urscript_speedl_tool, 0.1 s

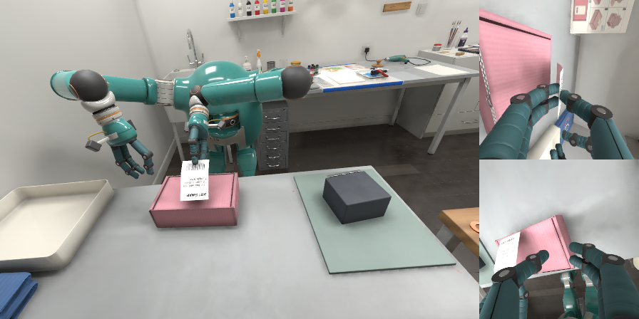R -298 332 472, 25 96 -13, -90 28 33, 30, tips 0 -24 145, 12 23 146, -12 23 147. L -154 333 499, -2 51 -86, -2 -86 -51, 0, tips 0 8 145, 12 -5 146, -12 -5 146. Base. Camera 1293, -5 56 83, 100 9 0

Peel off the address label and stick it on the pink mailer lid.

speedl(in_tool([-0.005, -0.183, 0.092, -0.22, -0.16, -0.60]), a=5) # right
rq_move(193) # right
set_thumb([0.000, 0.000, 0.000]) # right
set_index([0.000, 0.000, 0.000]) # right
set_middle([0.000, 0.000, 0.000]) # right
speedl(in_tool([-0.036, -0.050, 0.028, 0.00, 0.00, 0.00]), a=5) # left
rq_move(255) # left
set_thumb([0.000, 0.000, 0.000]) # left
set_index([0.000, 0.000, 0.000]) # left
set_middle([0.000, 0.000, 0.000]) # left
set_base([0.000, 0.000, 0.00])
